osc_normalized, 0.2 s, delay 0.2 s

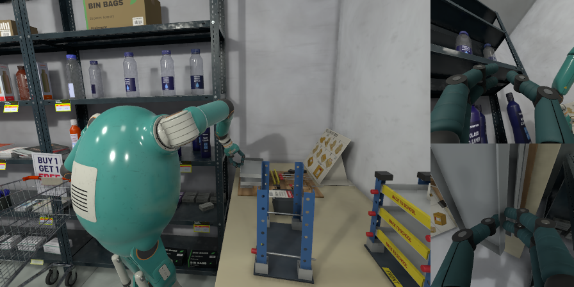R 654 -76 109, 47 -24 -85, -47 75 -47, 0, tips 0 -7 145, 12 10 146, -12 7 146. L 293 253 321, 50 -26 83, -5 -96 -27, 12, tips 0 15 146, 12 -14 147, -12 -14 147. Base. Camera -521 -823 539, 76 61 -21, 62 -79 -3

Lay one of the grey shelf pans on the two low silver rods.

[-0.140, -0.061, 0.252, 0.009, -0.007, 0.152, 0.99, 0.000, 0.000, 0.000, 0.000, 0.000, 0.000, 0.000, 0.000, 0.000, 0.000, 0.000, 0.000, 0.000, 0.000, 0.000, 0.80, 0.000, 0.000, 0.000, 0.000, 0.000, 0.000, 0.000, 0.000, 0.000, 0.000, 0.000, 0.000]
